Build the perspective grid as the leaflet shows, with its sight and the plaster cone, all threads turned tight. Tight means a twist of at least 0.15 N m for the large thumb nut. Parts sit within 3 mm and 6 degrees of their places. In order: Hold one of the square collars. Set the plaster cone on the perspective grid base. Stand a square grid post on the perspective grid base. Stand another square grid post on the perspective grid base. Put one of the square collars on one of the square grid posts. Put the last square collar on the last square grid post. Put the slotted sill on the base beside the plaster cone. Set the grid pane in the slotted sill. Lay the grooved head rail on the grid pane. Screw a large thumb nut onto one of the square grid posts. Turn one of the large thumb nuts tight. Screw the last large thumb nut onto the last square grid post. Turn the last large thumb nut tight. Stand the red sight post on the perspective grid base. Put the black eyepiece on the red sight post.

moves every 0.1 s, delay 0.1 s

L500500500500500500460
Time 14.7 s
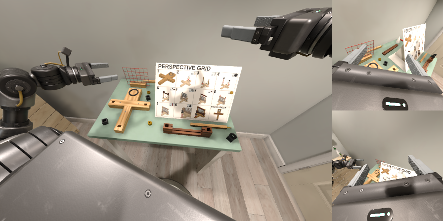C551 R547521333449514585586496552110e637538267 L438573370577522559560504420110e366599288 E525550

L504506502500500500460
L510515506500500500460
L517526510499501502460
L523535513496502506464
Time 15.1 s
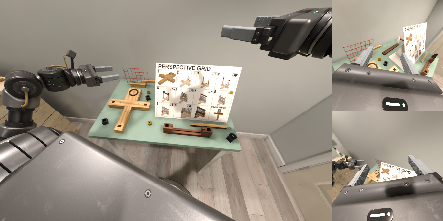C551 R547521333449514585586496552110e637538267 L441577371577523559560504420071e367600288 E525550

L526541515494504509500
L526543515493505511500
L527543515492505512500
L527542515491505513500
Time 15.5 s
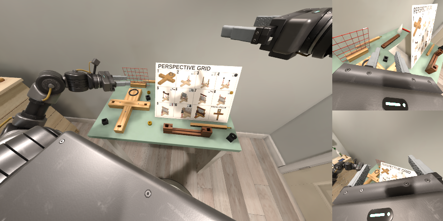C551 R547521333449514585586496551110e637538267 L452594378577537552554504416042e368597295 E525550

L525542514491506514500e510477540
L523542514491506514500e519487541
L520538511491506513500e525498538
L517532509492505511500
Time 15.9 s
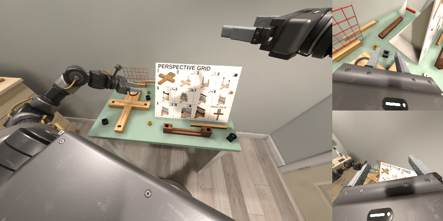C551 R547521333450514585586496551110e636538267 L462612384572558539546503411042e372589311 E525550

L512525505494504509500
L508519503495503507500
L504511501497502504500
L501505500499501502500
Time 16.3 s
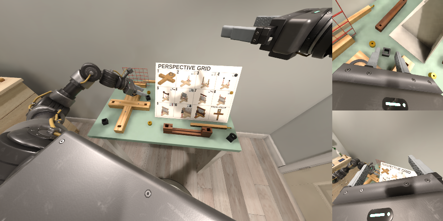C551 R547521333449514585586496551110e636538267 L467621386566569530541500409042e381591322 E525550

hold
hold
L501501500
L504510502
L508520503
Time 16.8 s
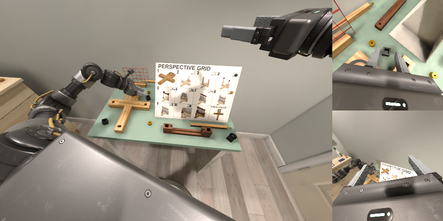C551 R547521333449514585586496552110e637538267 L467622386566569529541500409042e383591323 E525550

L509525504
L508523503
L507518502
L505512502500500500500
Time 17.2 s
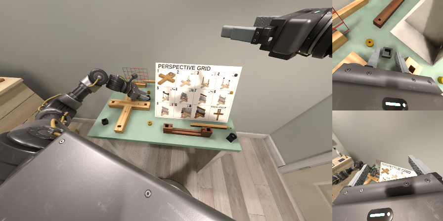C551 R547521333449514585586496552110e637538267 L471631387566569529540500409042e386596322 E525550

L503506501
hold
hold
L500499500500500500460
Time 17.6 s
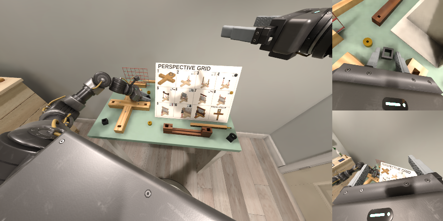C551 R547521333449514585586496552110e637538267 L472635388566569529540500409042e387598323 E525550

hold
L500500500
hold
hold
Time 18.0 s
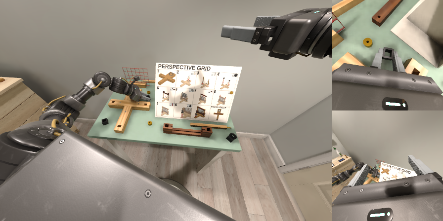C551 R547521333449514585586496552110e637538267 L472634388566569529540500409026e387598323 E525550

hold
L500499500
L500494500
L500486500
L500480500
L500477500
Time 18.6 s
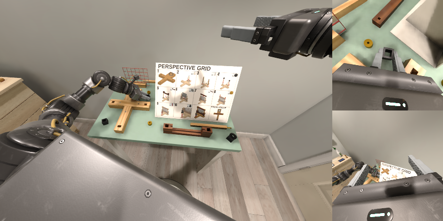C551 R547521333449514585586496552110e637538267 L472632388566569529541500409026e387597323 E525550

L500480500
L500485499
L500492500
hold
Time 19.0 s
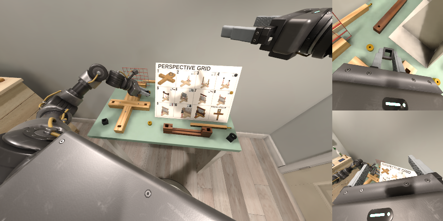C551 R547521333449514585586496552110e637538267 L472624388566570529540500409026e387593326 E525550

L500500500
hold
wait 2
E507498
E529491
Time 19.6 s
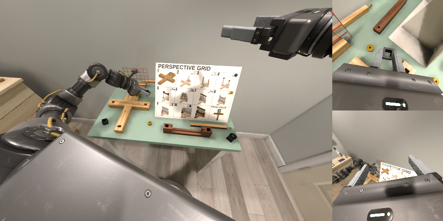C551 R547521333449514585586496552110e637538267 L472623388566569529540500409026e387593326 E525550

E561480
E595469
E621460
E636456
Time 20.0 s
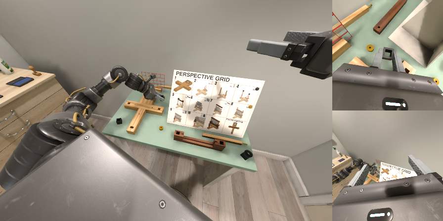C548 R562522324463514592592496538110e640539246 L496624390569570519526500404026e402594341 E533548

E639455
E626459
E602467
E566478
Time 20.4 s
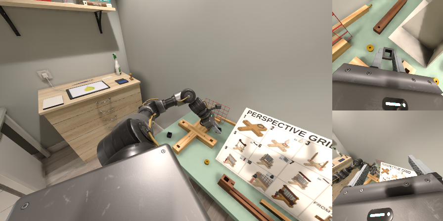C537 R603525276518514597598496483110e628542168 L582628367569570479471500404026e477597376 E566537

hold
hold
hold
hold
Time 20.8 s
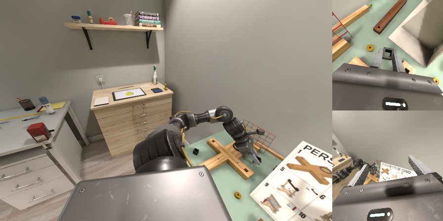C532 R612527245545514588589496455110e605545134 L619630338560570460444500417026e521600377 E583532

hold
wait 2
R500498500 L500498500
R500493500e500493500 L500493500e500495499
R499487500e500487500 L500487500e500489499
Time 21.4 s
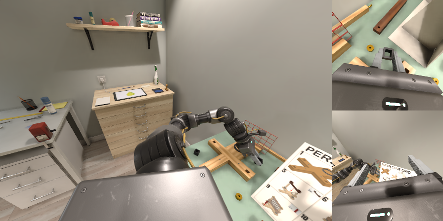C532 R612527244545514588589496455110e605545134 L619630337559570460444500417026e521600376 E583531

R499481499e500481500 L500481500e500482500
R499477499e500478500 L499477500e500479501
R500474500e499475500 L500473500e501477501
R500476500e500477500 L500476500e501478500
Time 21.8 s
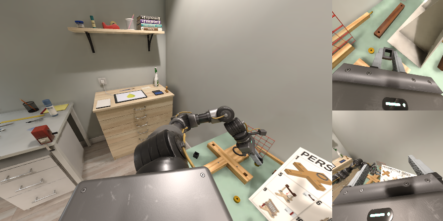C532 R612526244545514588589496455110e604545134 L619629337560569460444500417026e522601376 E583531

R500479500e500479500 L500479500e500478500
R500479500e500479500 L500479500e499479500
R500479500e500479500 L500478500e500479500
R500480499e500480500 L499480499e500480500
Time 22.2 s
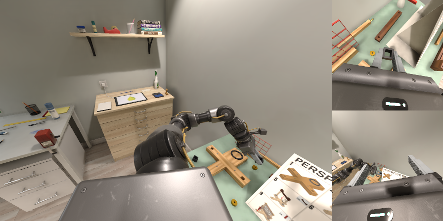C532 R612526244545514588589496455110e604544134 L619628337560569460444500417026e522600377 E583531

R500479499e500480500 L499479500e500479500
R500479500e500480500 L500480500e499479500
R500479500e500479500 L500479500e500479500
R500479500e500479500 L500479500e500479500
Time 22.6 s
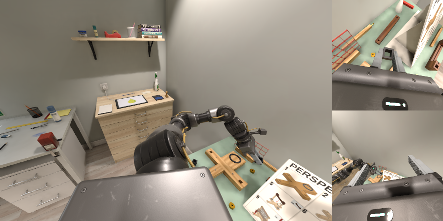C532 R612526244545514588589496455110e604544134 L619628337559570460444500417026e522600377 E583531

R500479500e500479500 L500479500e500479500
R499479500e500479500 L500479500e500479500
R499480500e500479500 L500479500e500479500
R500480500e500480500 L500480500e500480500
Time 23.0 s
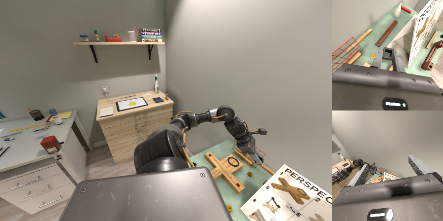C532 R612526244545514588589496455110e604544134 L619628337560569460444500417026e522600377 E583531

R500480500e500481500 L500480499e500480500
R500481499e500481500 L500481499e499481500
R500484499e500483499 L500484500e498482499
R500489500e501488499 L499489500e498487499
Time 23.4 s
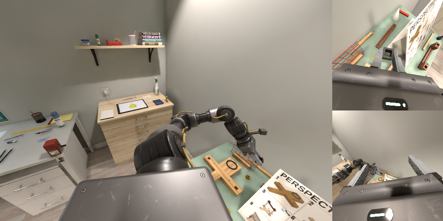C532 R612526244545514588589496455110e604544134 L619629337560569460444500417026e522600377 E583531

R500495500 Le499493499
L500499500
hold
R500499500
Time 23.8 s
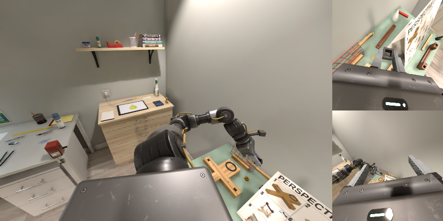C532 R612528244545514588589496455110e605545134 L619631337559570460444500417026e521600376 E583531

hold
hold
B500500502
B500500508
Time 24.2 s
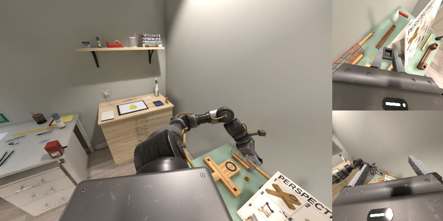C532 R612528244545514588589496455110e605545134 L619630337559570460444500417026e522600376 E583531

B500500517
B500500527
L499500502 B500500536
R499499502 B500500544
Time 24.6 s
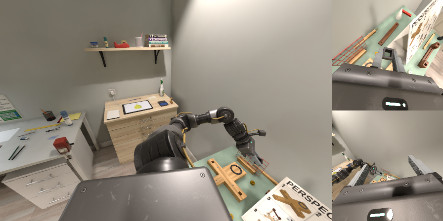C532 R612528244545514588589496455110e603545132 L619630337559570460444500417026e524600376 E583531

B500500550
R499500501 L499499500 B500500558
L499499500 B500500564
B500500570
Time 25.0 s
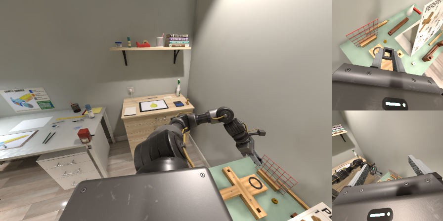C532 R612528245545514588589496455110e602544131 L619630338559570460444500417026e525600376 E583531

L499500501 B500500574
L499500501500499500500 B500500578
B500500580
R499499500 B500500581
